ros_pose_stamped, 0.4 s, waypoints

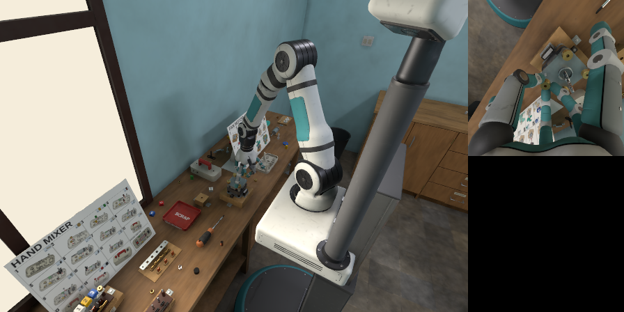R 408 -170 150, -1 1 -100, 98 -21 -1, 14, tips 0 -16 146, 98 -31 141, 9 11 147, -9 12 147, -97 -32 141. Base. Camera -21 662 958, 41 -69 -60, -85 -52 2
pose: {position: {x: 0.4080, y: -0.1696, z: 0.1498}, orientation: {x: -0.776, y: -0.630, z: 0.001, w: 0.004}}
gripper: {position: 0.0140}
thumb: {thumb_x: 0.0000, thumb_y: -0.0163, thumb_z: 0.1462}
index: {index_x: 0.0979, index_y: -0.0313, index_z: 0.1409}
middle: {middle_x: 0.0086, middle_y: 0.0110, middle_z: 0.1467}
ring: {ring_x: -0.0088, ring_y: 0.0118, ring_z: 0.1468}
little: {little_x: -0.0973, little_y: -0.0317, little_z: 0.1407}
base: {forward: 0.0000, left: 0.0000, turn_left: 0.000}

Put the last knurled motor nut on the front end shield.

pose: {position: {x: 0.4081, y: -0.1699, z: 0.1400}, orientation: {x: -0.776, y: -0.630, z: 0.001, w: 0.002}}
gripper: {position: 0.0000}
thumb: {thumb_x: 0.0000, thumb_y: -0.0122, thumb_z: 0.1443}
index: {index_x: 0.0979, index_y: -0.0312, index_z: 0.1410}
middle: {middle_x: 0.0063, middle_y: 0.0082, middle_z: 0.1447}
ring: {ring_x: -0.0067, ring_y: 0.0089, ring_z: 0.1447}
little: {little_x: -0.0974, little_y: -0.0316, little_z: 0.1407}
